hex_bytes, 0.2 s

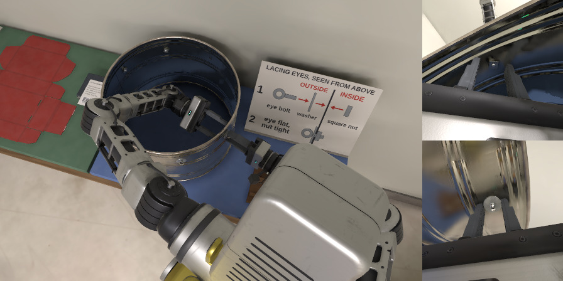R 70 912 420, -81 0 58, 1 -100 1, 30. L 35 909 444, 82 0 -58, -46 61 -64, 44. Base. Camera 1117, 1 91 41, 100 -1 0

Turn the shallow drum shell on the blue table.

8087FD7F7800800800BA188A7947487AC75168B9AB800800800
